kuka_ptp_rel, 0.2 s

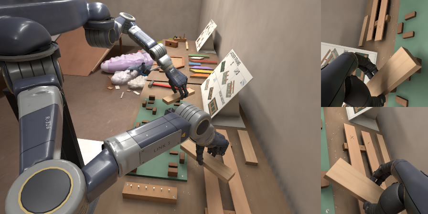R joints 51 74 -92 94 73 -52 -6, 530 -146 104, 5 -5 -100, 67 74 0, 40, tips 15 19 124, 24 73 125, 6 73 125, -10 43 55, -22 42 50. L joints 81 88 -111 120 55 -35 2, 435 265 104, 25 24 -94, -69 72 0, 39, tips 15 -19 124, 24 -73 126, 6 -74 125, -10 -42 56, -22 -41 51. Torso joints 551. Base. Camera 408 -583 573, -7 83 -55, 99 10 3

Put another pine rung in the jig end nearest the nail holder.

R: PTP_REL {A1 2.90, A2 -1.22, A3 -0.69, A4 4.82, A5 3.41, A6 -0.97, A7 -7.55}
R: GRIP(24.6)
L: PTP_REL {A1 0.68, A2 7.93, A3 -5.35, A4 -0.44, A5 16.08, A6 11.51, A7 -17.57}
L: GRIP(24.5)
